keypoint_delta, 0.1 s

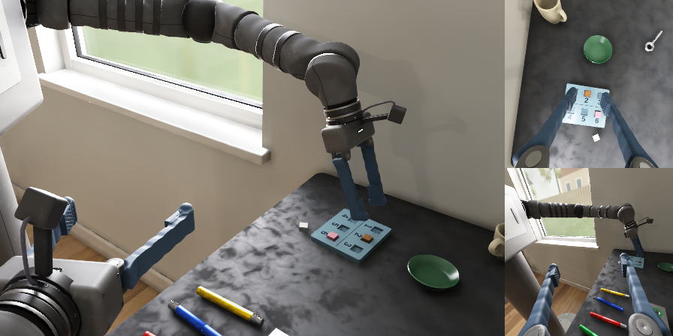R -142 294 416, 15 13 98, 99 -3 -15, 124. L 209 466 695, 30 92 -26, -67 0 -75, 50. Camera 553, 0 49 87, 100 0 0

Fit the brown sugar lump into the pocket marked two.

R500500500 L484451515478499478518501522
